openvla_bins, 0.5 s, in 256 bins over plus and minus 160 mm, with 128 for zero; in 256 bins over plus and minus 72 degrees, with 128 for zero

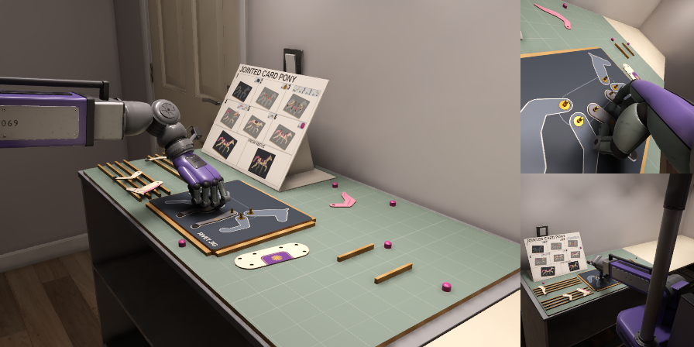R -112 82 1089, 5 94 33, 78 17 -61, 9, tips 18 27 104, 18 67 106, 7 35 81, -8 29 71, -17 31 63. Base. Camera 452, 0 -94 -33

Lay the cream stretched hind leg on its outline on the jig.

128 123 126 128 128 128 29 128 128 128 128 128 128 127 128 132 128 128 131 128 129 133 128 128 128
